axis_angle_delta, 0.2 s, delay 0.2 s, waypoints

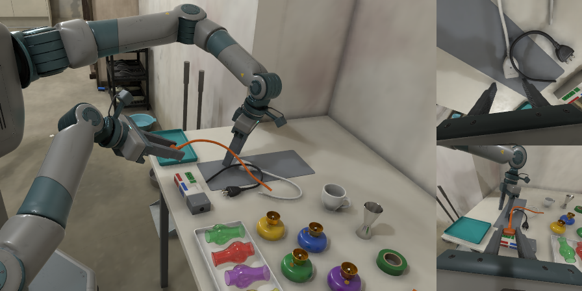R 435 309 139, 33 79 -51, 89 -44 -11, 34. L 490 536 24, -27 -2 -96, 10 -99 -1, 72. Camera 901 -348 648, -40 76 -52, 86 50 8

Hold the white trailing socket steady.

right position: 0.0 0.0 0.0; rotation: -0.19 0.16 -0.97 0.4; gripper: 0.0
left position: 2.1 -1.6 -0.7; rotation: -0.14 0.33 -0.93 0.9; gripper: 6.2
